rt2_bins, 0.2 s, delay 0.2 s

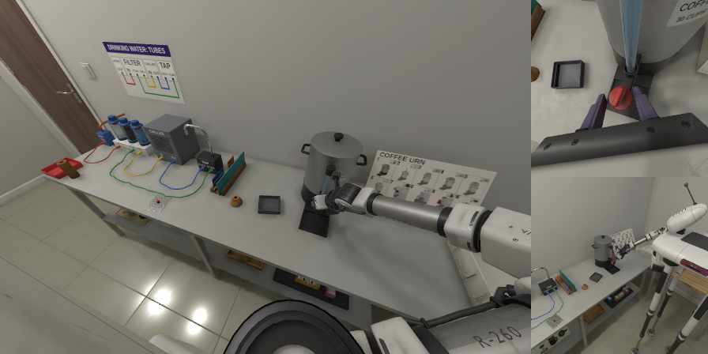R 748 -21 159, 52 26 -82, 46 -89 1, 47. Base. Camera 248 29 715, 69 26 -68, 35 -94 0

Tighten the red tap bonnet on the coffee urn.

0 128 128 128 128 128 128 197 128 128 128
